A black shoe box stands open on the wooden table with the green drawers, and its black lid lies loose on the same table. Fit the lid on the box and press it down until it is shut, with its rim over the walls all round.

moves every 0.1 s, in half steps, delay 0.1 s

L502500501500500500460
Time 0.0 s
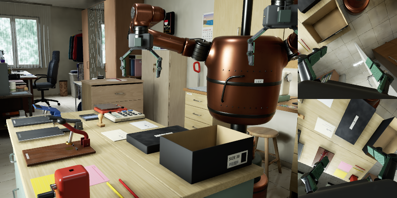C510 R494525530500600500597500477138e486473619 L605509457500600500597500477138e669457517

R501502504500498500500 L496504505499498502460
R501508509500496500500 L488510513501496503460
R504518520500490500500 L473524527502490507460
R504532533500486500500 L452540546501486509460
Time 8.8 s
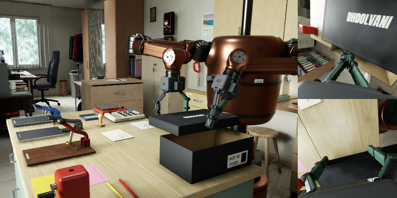C510 R530570525500600498585501553138e486490604 L562563479458586471574551544000e678509509

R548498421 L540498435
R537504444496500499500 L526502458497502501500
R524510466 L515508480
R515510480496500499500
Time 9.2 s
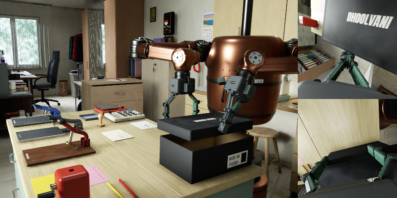C510 R538571512500600496585502553138e491496590 L570563466458586470574552544000e685508508

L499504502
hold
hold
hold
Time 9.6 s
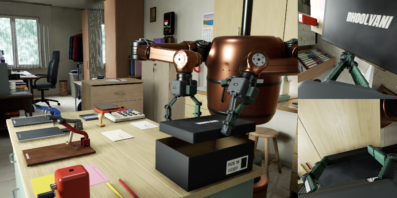C510 R539572510500600495585502553138e492496589 L571564464458585469574552543000e685509508

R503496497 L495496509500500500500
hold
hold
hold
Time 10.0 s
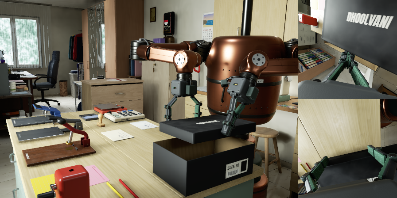C510 R539572510500600495585502553138e492496589 L571564464458585468574552543000e685509508

R501496490 L491498501
R498496480 L487498494
R491496463 L483498476
R485496447 L475498459501502503500
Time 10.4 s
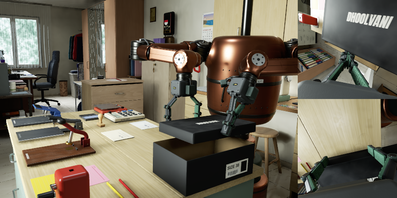C510 R539572509500600495585502553138e492497588 L570564463459585468574552544000e684509508

R479496428499502502500 L467498439
R474496416 L462498427499504502500e436488511
R475496414 L463498425e429486513
R479496422 L467498433e431486514
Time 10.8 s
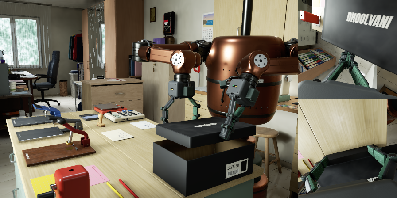C510 R534572497500600496585502553138e496498581 L566565451458585470574552543000e675507509

R484496438 L473496452
R491496457497502501500 L479496468
R496496473
L489496496
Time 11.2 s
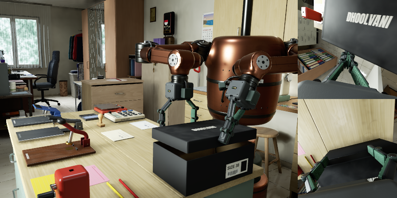C510 R532572490500600496585503552138e499500576 L563565444458585469574552543000e668506511

hold
hold
hold
hold
R507496504e500490500 L497500516502502501500
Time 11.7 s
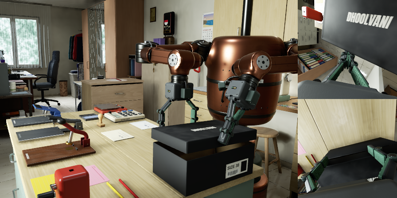C510 R532572489499600495585503552138e499500576 L563564443458585469574552542000e667506511

R511498512501502498500 L499502523
R511502512 L499508523
R508508507 L498512518
R504512499500500500500 L494516511
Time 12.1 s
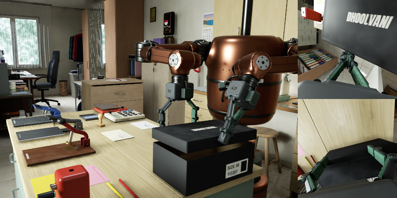C510 R532573491500600495586503552138e498499577 L563565445458585469574552542000e668506511

R502514492 L494516506
R502510488 L492512499
R501506484 L491506495
R501504484 L491508495504502501500
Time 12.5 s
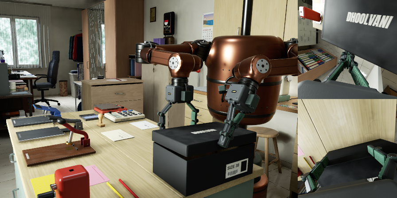C510 R532575491500600496585503552138e499500577 L563568445458585469574552542000e668508511

R502508486503502499500 L492514498
R503512490506500500500 L493524502508502502500
R504514495510500501500 L494530505510500501500
R504510495508500501500 L494524506
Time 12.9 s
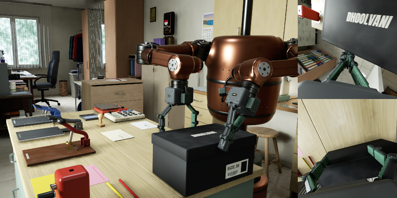C510 R532577489500600498585501552138e501501574 L563571443457586472574551544000e665509513

L494514506
hold
R505496497
hold
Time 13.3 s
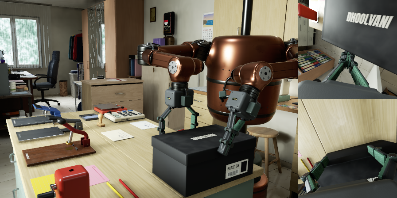C510 R532578489500600501585500552138e501502573 L563573443458587474574550545000e663510513

hold
R506504495 L493506508502502501500
R505512497 L493514508
R505518497 L493520508
R504520495 L493522508
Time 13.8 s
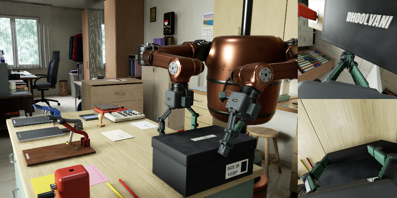C510 R532580489500600501585500552138e502503573 L563575443458587474574549545000e663511514

R504516495 L494518506
R503512497 L494512506
R498504506500502500500 L499504497
R494496513 L503496490
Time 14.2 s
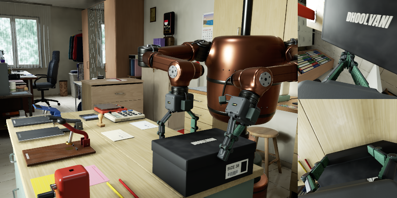C510 R532583489500600501585500552138e502504573 L563578443458587475574549545000e662513514

R490478518 L509480486
R490464518 L512462483
R499452510 L511448491
R511448499498498499500 L509446505e526468485
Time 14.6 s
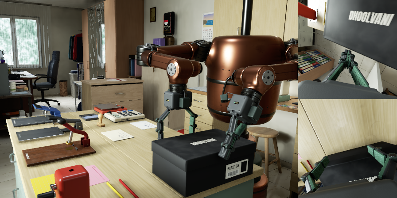C510 R531578492500600501586500551138e500502575 L564574441457587475574550545000e662510514

R535462484 L504458535
R555478471 L502476559
R564498472e533502456 L506496567
R559512481 L510514560500500500500
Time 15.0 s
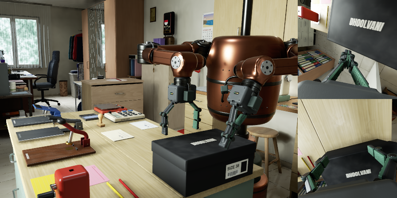C510 R537574488500600500585500552138e503501571 L564569447457587474574550545000e670508511

R538522491 L511522539
R520524498 L505526523500500500500
R508524501 L501522509
R502520501 L501520504
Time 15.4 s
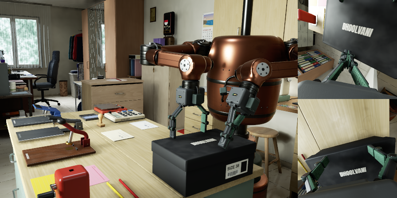C510 R542577487500600500585500552138e505502568 L566572452457587474574550545000e674510510

R502516501 L501514503
hold
hold
R500500500 L501498503
R502484501 L501482503503500499540
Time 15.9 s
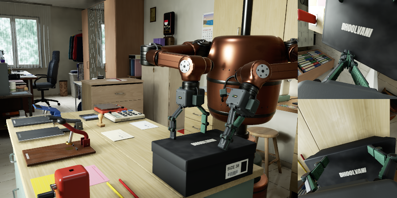C510 R542577487500600500585500552138e505502568 L566572452457586473574551544000e674511510

R503448505 L504450499503500499540
R505410512 L509414497502500501540
R506376527 L521388492500500500540e523440488
R510366541e481428526 L533382489500500500540e530434486
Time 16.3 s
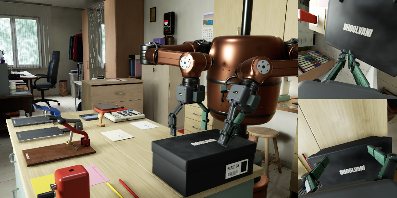C510 R542569488500600500585500552138e503498570 L567565452457587474574550545016e676506509

R510366547 L538388485500500500540e533434488
R511374545 L538398485500500500540
R511398539 L531418489500500500540
R508426528 L521440492500500500540
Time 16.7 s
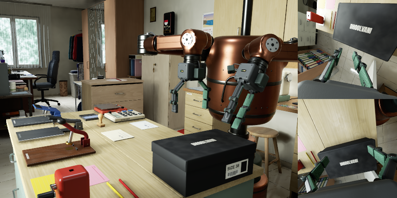C510 R544549495500600499585501552138e500487574 L572548450457586474574550545051e681497507

R505458518 L513466494500500500540
L506482495500500500540
L503492499502500501540
L502498501500500500540
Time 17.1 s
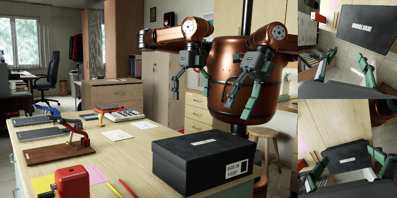C510 R545542498500600499585500552138e500485575 L574542449457586474574550545083e682495507

L502500501500500500540
L502500501500500500537
hold
hold
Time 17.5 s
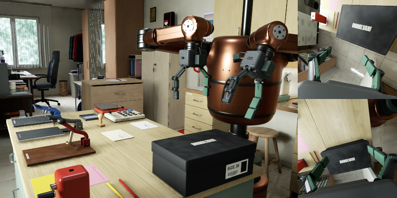C510 R545542498500600500585500552138e500485575 L574542449457586474574550545123e682495507

hold
hold
hold
hold
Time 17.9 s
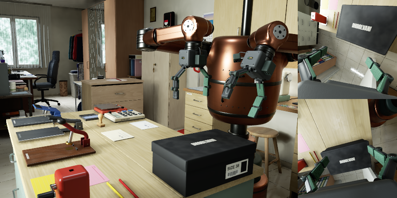C510 R545542498500600500585500552138e500485575 L574542449457586474574550545138e682495507

hold
hold
hold
hold
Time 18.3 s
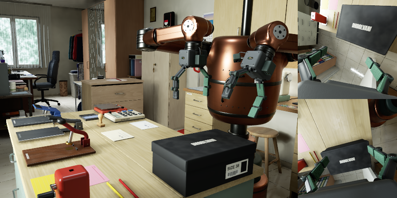C510 R545542498500600500585500552138e500485575 L574542449457586474574550545138e682495507

hold
hold
hold
hold
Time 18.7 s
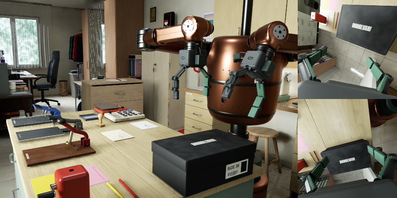C510 R545542498500600500585500552138e500485575 L574542449457586474574550545138e682495507

done
